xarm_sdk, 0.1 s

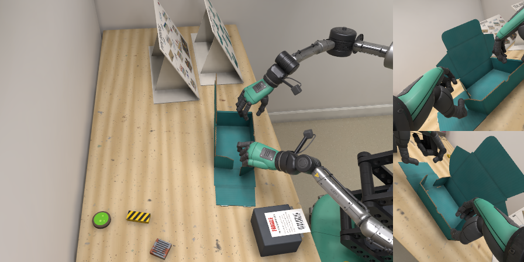R 605 -28 109, 1 -5 -100, 83 56 -2, 35, tips 15 24 124, 21 73 125, 4 75 125, -12 76 121, -28 77 109. L 594 172 110, 35 -34 -87, -91 10 -40, 24, tips 16 -19 108, 16 -73 108, 7 -43 74, -10 -40 66, -21 -39 59. Base. Camera 607 917 1001, 14 -67 -73, -97 -23 2
right.set_servo_cartesian([604.6, -27.8, 109.4, -178.9, 2.6, 124.4])
right.set_gripper_position(310)
right.move_thumb(15.4, 23.6, 123.8)
right.move_index(20.5, 72.6, 124.9)
right.move_middle(3.8, 74.7, 124.8)
right.move_ring(-12.2, 75.6, 121.5)
right.move_little(-27.5, 77.3, 109.3)
left.set_servo_cartesian([593.5, 171.5, 109.7, -155.1, -15.8, -103.5])
left.set_gripper_position(216)
left.move_thumb(16.0, -18.7, 108.4)
left.move_index(16.5, -73.3, 107.5)
left.move_middle(6.6, -43.1, 74.2)
left.move_ring(-10.1, -40.1, 65.9)
left.move_little(-21.0, -38.9, 59.1)
base.move(0.0, 0.0, 0.0)

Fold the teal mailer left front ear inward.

right.set_servo_cartesian([600.1, -22.0, 102.0, -176.0, 2.0, 116.0])
right.set_gripper_position(326)
right.move_thumb(15.4, 19.6, 123.8)
right.move_index(20.5, 74.6, 124.9)
right.move_middle(3.8, 74.7, 125.8)
right.move_ring(-12.2, 74.9, 121.5)
right.move_little(-27.4, 77.0, 109.4)
left.set_servo_cartesian([593.7, 170.0, 108.6, -149.5, -8.0, -108.2])
left.set_gripper_position(230)
left.move_thumb(16.0, -18.7, 106.4)
left.move_index(16.5, -74.2, 107.5)
left.move_middle(6.5, -42.9, 74.7)
left.move_ring(-9.6, -40.2, 66.5)
left.move_little(-20.6, -38.9, 59.5)
base.move(0.0, 0.1, 0.0)
